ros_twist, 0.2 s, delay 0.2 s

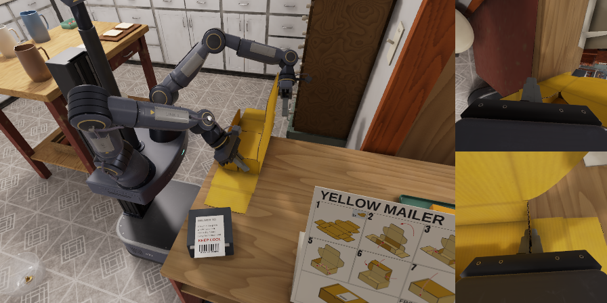R 523 -115 33, 64 0 -77, 0 -100 0, 3. L 613 195 52, 10 -72 -68, -2 -69 72, 0. Base. Camera 668 -711 710, -23 68 -70, 96 28 -5

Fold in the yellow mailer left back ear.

right_twist: {linear: {x: 0.000, y: 0.000, z: 0.000}, angular: {x: 0.00, y: 0.00, z: 0.00}}
right_gripper: {position: 0.000}
left_twist: {linear: {x: -0.065, y: -0.060, z: -0.041}, angular: {x: 0.03, y: -0.16, z: -0.02}}
left_gripper: {position: 0.000}
cmd_vel: {linear: {x: 0.000, y: 0.000}, angular: {z: 0.00}}
